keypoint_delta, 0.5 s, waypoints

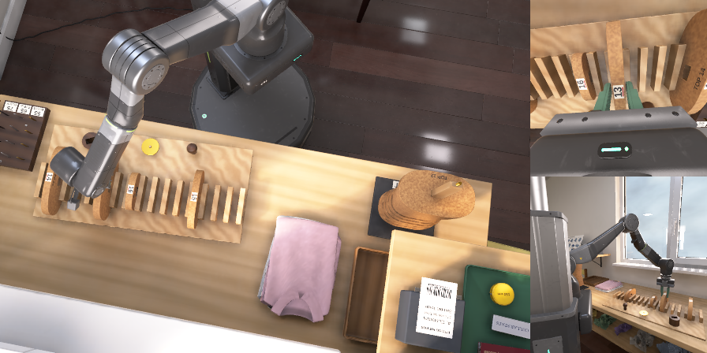R -472 1366 278, 0 100 1, -99 0 13, 26. Base. Camera 1478, 1 98 21, 100 -1 0

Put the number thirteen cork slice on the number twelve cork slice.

R500504500474499504526499497 B500500500
